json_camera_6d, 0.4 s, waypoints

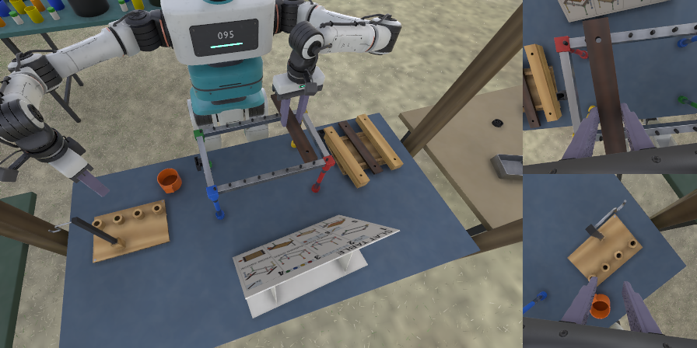R -448 32 664, -3 50 87, -84 -48 25, 46. L 94 -171 773, -2 49 87, -94 28 -18, 40. Base. Camera 854, 3 -50 -86
{"right": {"position": [-0.448, 0.032, 0.664], "rotation": [-0.543, 0.721, -0.430, -0.839, -0.484, 0.248], "gripper": 0.046}, "left": {"position": [0.094, -0.171, 0.773], "rotation": [0.329, 0.824, -0.460, -0.944, 0.276, -0.180], "gripper": 0.040}, "base": [0.000, 0.000, 0.000]}

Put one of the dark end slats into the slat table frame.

{"right": {"position": [-0.449, 0.032, 0.664], "rotation": [-0.543, 0.721, -0.429, -0.839, -0.484, 0.249], "gripper": 0.046}, "left": {"position": [-0.045, -0.125, 0.747], "rotation": [0.311, 0.826, -0.470, -0.950, 0.257, -0.177], "gripper": 0.035}, "base": [0.000, 0.000, 0.000]}
